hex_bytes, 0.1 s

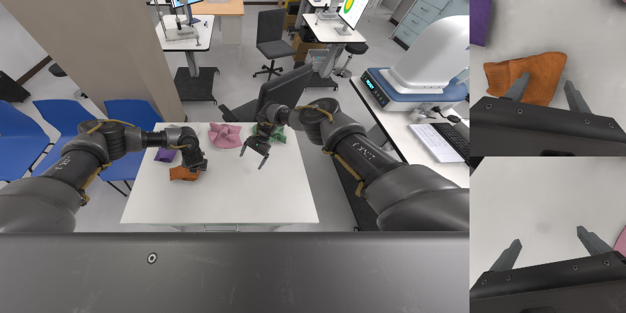R 83 698 416, -33 86 -38, -77 -1 64, 108. L -199 720 385, -16 95 26, 98 18 -6, 68. Base. Camera 1553, 0 85 53, 100 0 0

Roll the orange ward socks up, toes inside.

80080080080080080003A7F980681F80080080061D800800800
